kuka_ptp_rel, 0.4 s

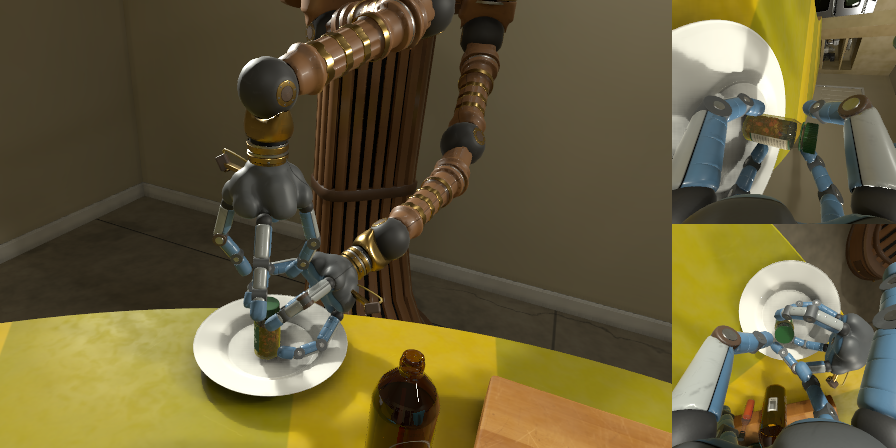R joints -7 105 110 77 -109 -74 -136, 731 -574 184, 0 0 -100, 33 95 0, 53, tips 0 -35 179, 146 0 157, 0 38 180, -146 0 157. L joints -32 58 -47 32 -85 20 -16, 730 -569 65, 27 -90 -33, 74 -2 67, 80, tips 0 50 179, 50 0 179, 0 -50 179, -50 0 179. Torso joints 406. Camera 1403 -746 614, -82 35 -45, 36 93 7

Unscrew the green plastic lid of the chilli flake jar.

R: PTP_REL {A1 -0.10, A2 -0.68, A3 0.17, A4 0.34, A5 0.72, A6 0.40, A7 0.65}
R: GRIP(42.2)
R: SET_thumb({thumb_x 0.0, thumb_y 2.1, thumb_z -0.1})
R: SET_index({index_x -0.3, index_y 1.0, index_z -0.6})
R: SET_middle({middle_x 0.0, middle_y -2.7, middle_z 0.0})
R: SET_ring({ring_x 2.1, ring_y -1.1, ring_z 2.1})
L: PTP_REL {A1 0.70, A2 0.32, A3 -2.56, A4 0.94, A5 -2.57, A6 -0.38, A7 5.44}
L: GRIP(68.0)
L: SET_thumb({thumb_x 0.0, thumb_y -7.1, thumb_z 0.0})
L: SET_index({index_x -7.4, index_y 0.6, index_z -0.2})
L: SET_middle({middle_x 0.3, middle_y 4.7, middle_z -0.1})
L: SET_ring({ring_x 5.7, ring_y -0.4, ring_z -0.4})
